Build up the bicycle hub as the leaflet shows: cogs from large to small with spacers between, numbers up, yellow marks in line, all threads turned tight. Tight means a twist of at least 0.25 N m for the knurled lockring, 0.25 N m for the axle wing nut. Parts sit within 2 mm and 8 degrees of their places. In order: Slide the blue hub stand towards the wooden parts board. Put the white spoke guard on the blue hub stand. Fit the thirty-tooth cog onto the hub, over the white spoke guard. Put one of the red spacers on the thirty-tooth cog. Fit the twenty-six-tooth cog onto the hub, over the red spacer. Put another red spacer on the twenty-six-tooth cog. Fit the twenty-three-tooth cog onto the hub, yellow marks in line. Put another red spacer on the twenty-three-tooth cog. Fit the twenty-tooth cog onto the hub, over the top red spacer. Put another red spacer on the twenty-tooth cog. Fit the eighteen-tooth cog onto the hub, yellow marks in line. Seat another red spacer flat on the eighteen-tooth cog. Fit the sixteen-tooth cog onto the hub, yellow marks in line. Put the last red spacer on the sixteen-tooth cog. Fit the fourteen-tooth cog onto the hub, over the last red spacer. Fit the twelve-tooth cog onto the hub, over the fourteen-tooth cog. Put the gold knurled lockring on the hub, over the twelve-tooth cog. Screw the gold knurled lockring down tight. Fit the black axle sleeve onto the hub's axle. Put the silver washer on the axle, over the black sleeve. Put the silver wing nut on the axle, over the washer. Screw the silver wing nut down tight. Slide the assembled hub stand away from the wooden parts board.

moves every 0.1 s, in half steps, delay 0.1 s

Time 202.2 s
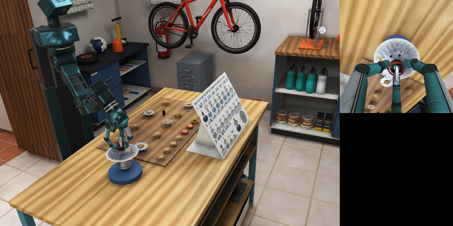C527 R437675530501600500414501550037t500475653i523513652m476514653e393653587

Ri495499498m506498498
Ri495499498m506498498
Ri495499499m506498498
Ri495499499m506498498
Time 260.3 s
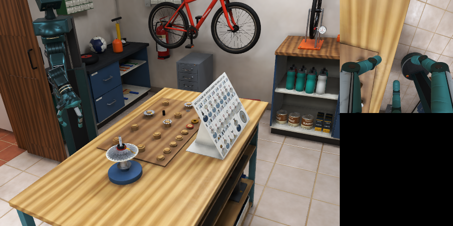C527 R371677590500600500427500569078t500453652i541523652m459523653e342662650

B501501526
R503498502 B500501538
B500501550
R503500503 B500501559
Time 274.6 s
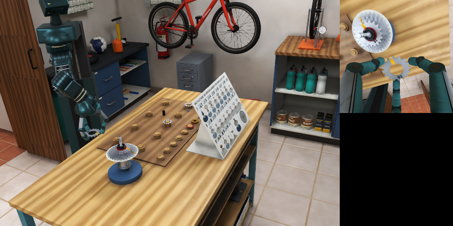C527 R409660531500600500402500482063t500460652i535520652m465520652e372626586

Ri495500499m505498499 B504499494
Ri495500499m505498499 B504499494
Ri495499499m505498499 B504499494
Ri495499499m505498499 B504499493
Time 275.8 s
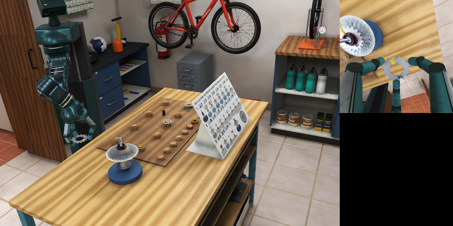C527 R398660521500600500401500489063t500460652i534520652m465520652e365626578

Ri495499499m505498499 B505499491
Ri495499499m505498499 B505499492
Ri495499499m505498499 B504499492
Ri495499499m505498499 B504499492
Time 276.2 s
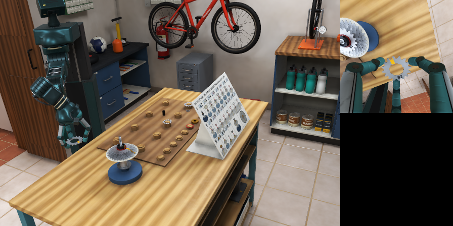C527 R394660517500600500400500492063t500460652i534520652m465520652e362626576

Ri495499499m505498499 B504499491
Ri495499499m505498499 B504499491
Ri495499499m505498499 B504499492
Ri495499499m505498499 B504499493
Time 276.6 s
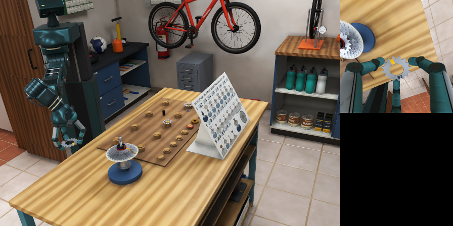C527 R390660514500600500400500494063t500460652i534520652m465520652e360626573

Ri495499499m505498499 B504499494
Ri495499499m505498499 B503499494
Ri495499499m505498499 B503499494
Ri495499499m505498499 B502499494
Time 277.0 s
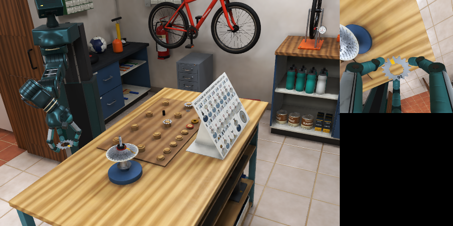C527 R387660511500600500400500496063t500460652i534520652m465520652e357626571

Ri495499499m505498499 B502499495
Ri495499499m505498499 B502499496
Ri495499499m505498499 B502499496
Ri495499499m505498499 B501499497
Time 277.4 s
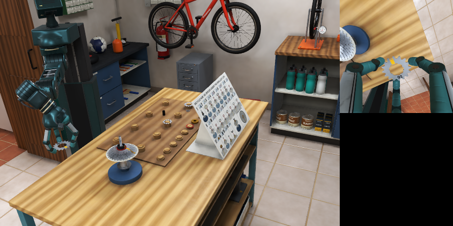C527 R384660509500600500400500498063t500460652i534520652m465520652e356626570

Ri495499499m505498499 B501499497
Ri495499499m505498499
Ri495499499m505498499
Ri495499499m505498499
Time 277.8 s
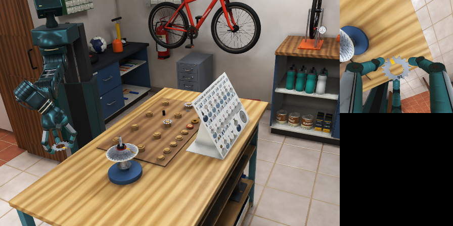C527 R383660509500600500400500498063t500460652i534520652m465520652e355626569

Ri495499499m505498499
Ri495499499m505498499
Ri495499499m505498499
Ri495499499m505498499
Ri495499499m505498499
Ri495499499m505498499
Ri495499499m505498499
Ri495499499m505498499
Ri495499499m505498499
Ri495499499m505498499 B500500500
Ri495499499m505498499
Ri495499499m505498499
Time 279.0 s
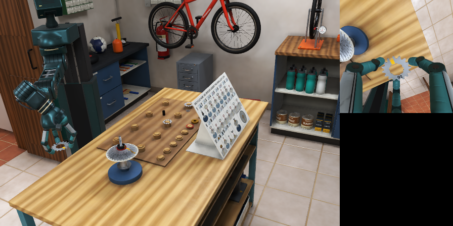C527 R383660509500600500400500498063t500460652i534520652m465520652e355626569

Ri495499499m505498499
Ri495499499m505498499
Ri495499499m505498499
Ri495499499m505498499
Ri495499499m505498499
Ri495499499m505498499
Ri495499499m505498499
Ri495499499m505498499
Ri495499499m505498499
Ri495499499m505498499
Ri495499499m505498499
Ri495499499m505498499
Ri495499499m505498499 B500500501
Ri495499499m505498499 B500500505
Ri495499499m505498499 B500500509
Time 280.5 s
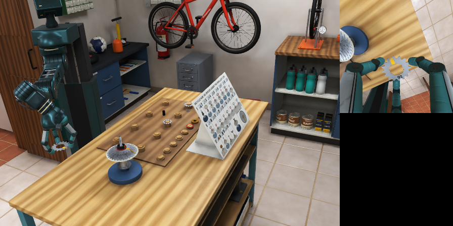C527 R383660509500600500400500498063t500460652i534520652m465520652e355626569

Ri495499499m505498499 B500500511
Ri496499499m505498499 B500500508
Ri496499499m505498499
Ri495499499m505498499
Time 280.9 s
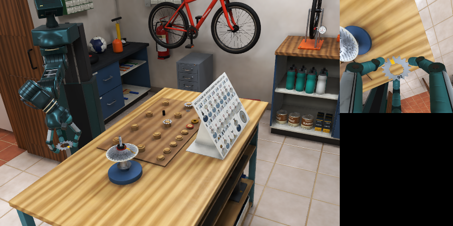C527 R388660510500600500400500496063t500460652i534520652m465520652e358626570

Ri495499500m505498499 B500500500
Ri495499500m505498499 B500500501
Ri495499499m505498499 B500500502
Ri495499499m505498499 B500500503
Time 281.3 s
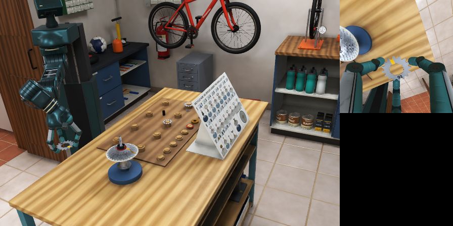C527 R388660510500600500400500496063t500460652i535520652m465520652e358626570

Ri495499499m505498499 B500500504
Ri495499499m505498499 B500500505
Ri495499499m505498499 B500500505
Ri495499499m505498499 B500500505
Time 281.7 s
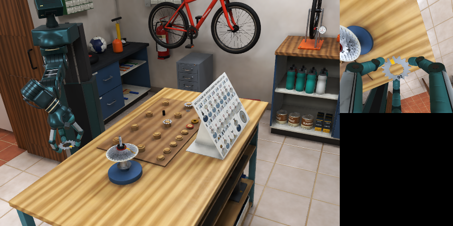C527 R390660510500600500400500495063t500460652i534520652m465520652e359626570

Ri495499499m505498499 B500500506
Ri495499499m505498499 B500500506
Ri495499499m505498499 B500500507
Ri495499499m505498499 B500500507
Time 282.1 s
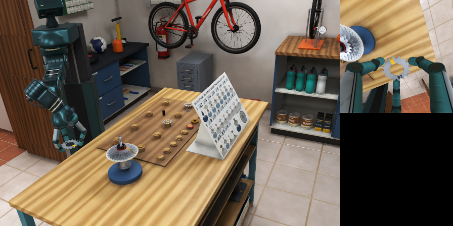C527 R392660511500600500400500493063t500460652i534520652m465520652e361626570

Ri495499499m505498499 B500500508
Ri495499499m505498499 B500500507
Ri495499499m505498499 B500500508
Ri495499499m505498499 B500500508
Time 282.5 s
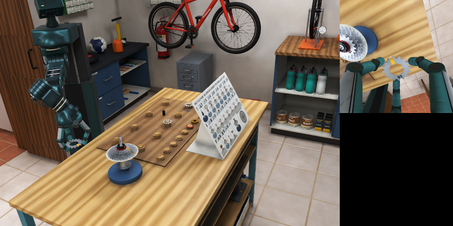C527 R396660512500600500400500491063t500460652i534520652m465520652e363626571

Ri495499499m505498499 B500500509
Ri495500499m505498499 B500500509
Ri495500499m505498499 B501500509
Ri495500499 B501500509
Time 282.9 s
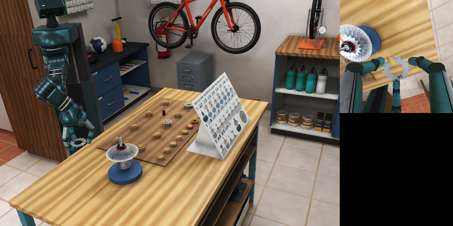C527 R400660514500600500401500488063t500460652i534520652m465520652e366626571

Ri495499499 B500500509
Ri495499499 B500500509
Ri495499499 B500500509
Ri495499499 B500500509
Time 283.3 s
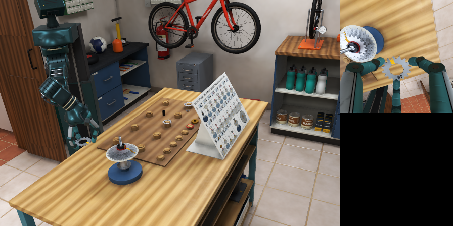C527 R404660515500600500401500485063t500460652i535520652m465520652e369626572

Ri495499499 B500500509
Ri495500499 B500500508
Ri495500499 B500500508
Ri495500499 B500500508
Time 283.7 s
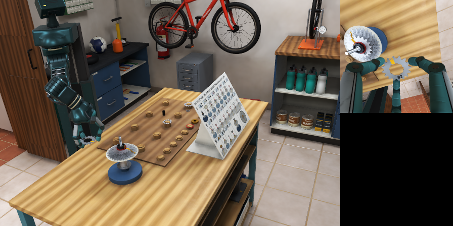C527 R408660517500600500401500483063t500460652i534520652m465520652e371626572

Ri495499499 B500500508
Ri495499499 B500500508
Ri495499499 B500500508
Ri495499499 B500500507
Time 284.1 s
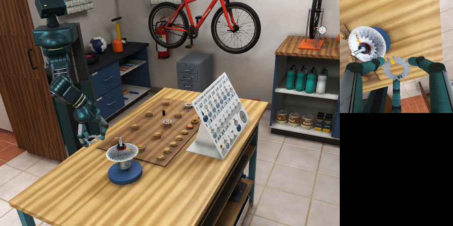C527 R412660519500600500402500480063t500460652i535520652m465520652e374626573

Ri495500499 B500500507
Ri495500499 B500500506
Ri495500499 B500500506
Ri495499499 B500500505
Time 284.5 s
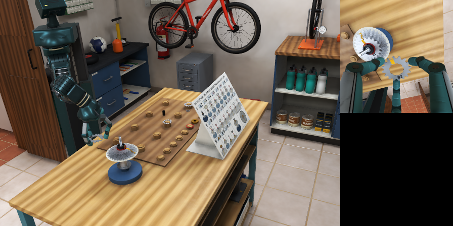C527 R415660520500600500402500478063t500460652i535520652m465520652e376626574

Ri495499499 B500500505
Ri495499499 B500500504
Ri495499499 B500500504
Ri495499499 B500500503
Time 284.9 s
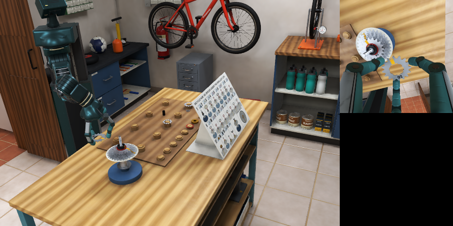C527 R418660521500600500403500477063t500460652i535520652m465520652e377626574

Ri495499499 B500500502
Ri495499499 B500500502
Ri495499499
Ri495499499
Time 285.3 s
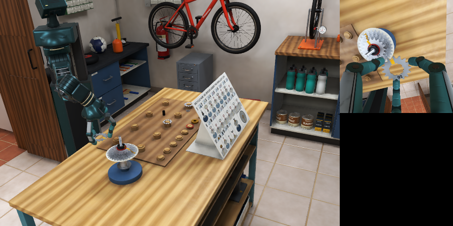C527 R419660522500600500403500476063t500460652i534520652m465520652e378626575

Ri495499499 B500500505
Ri495499499 B500500519
R502500501i495499499 B500500536
Ri495499499 B500500546
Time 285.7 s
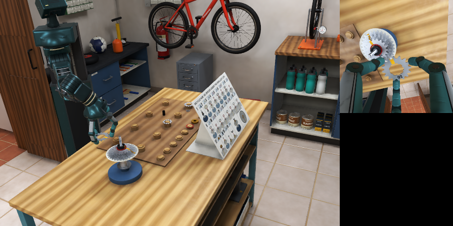C527 R422660524500600500403500474063t500460652i534520652m465520652e380626575

R506500502i495499499 B500500542
Ri495499499 B500500527
R496498499i495499499
R492498497i496499499
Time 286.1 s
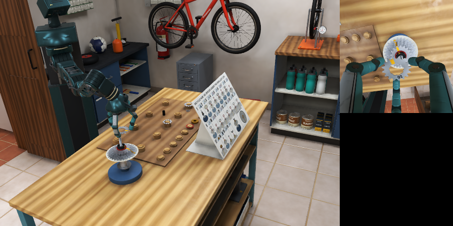C527 R440660535500600500407500463063t500460652i534520652m465520652e392626581

Ri496499499
Ri495499499
Ri495499500
Ri495499500
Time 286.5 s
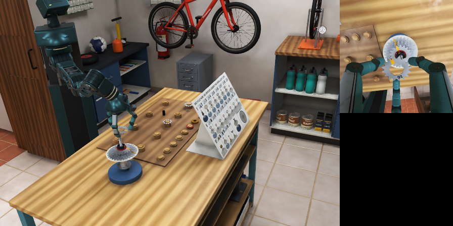C527 R439660534500600500407500463063t500460652i535520652m465520652e391626581

Ri495499500
Ri495499499m505498499
Ri495499499
Ri495499499
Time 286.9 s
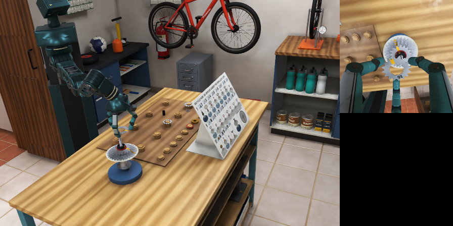C527 R439660534500600500407500463063t500460652i535520652m465520652e391626581

R499500496500504500500i495499499
R493500487500510500500i495499499
R488498481500514500500i495499499
R489498483500514500500i495500499
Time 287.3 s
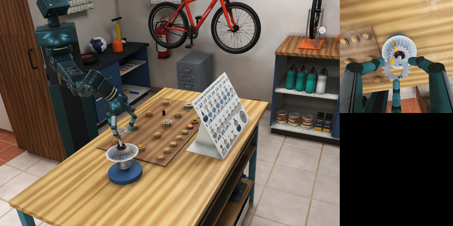C527 R438660532500600500405500467063t500460652i534520652m465520652e391625580

R493500487499510499500i495500499
Ri495500499
Ri495499499
Ri495499499
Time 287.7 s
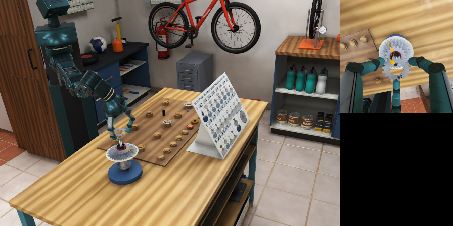C527 R437660530500600500404500473063t500460652i535520652m465520652e390626580

Ri495500499
Ri495500499
Ri495500499
Ri495500499
Ri495500499
Ri495500499
Ri495500499
Ri495500499
R500510500500498500500i495500499
R501532501500494500500i495500499
R501548501500490500500i495500499
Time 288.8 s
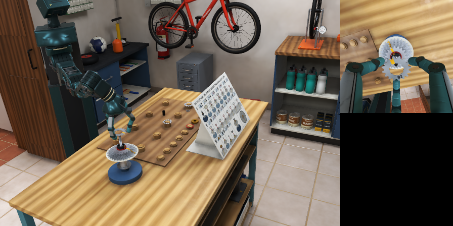C527 R437661530500600500404500472063t500460652i535520652m465520652e390626580

R501552501500490500500i495500499
R500546500500490500500i495500499
R500540500500490500500i495500499
R500528500i495500499
